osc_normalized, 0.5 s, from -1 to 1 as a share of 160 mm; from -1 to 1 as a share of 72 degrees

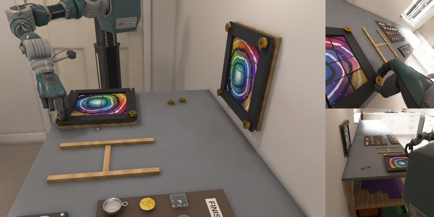R 535 -543 50, 0 0 -100, 100 -9 0, 20, tips 14 30 124, 23 65 125, 6 66 125, -11 43 56, -22 42 51. Base. Camera 1305 -777 452, -66 59 -46, 66 75 2

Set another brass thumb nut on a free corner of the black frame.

[0.002, 0.001, 0.023, 0.001, -0.003, -0.066, 0.88, 0.000, 0.000, 0.000, 0.000, 0.000, 0.000, 0.000, 0.000, 0.000, 0.000, 0.000, 0.000, 0.000, 0.000, 0.000, 0.000, 0.000, 0.000]
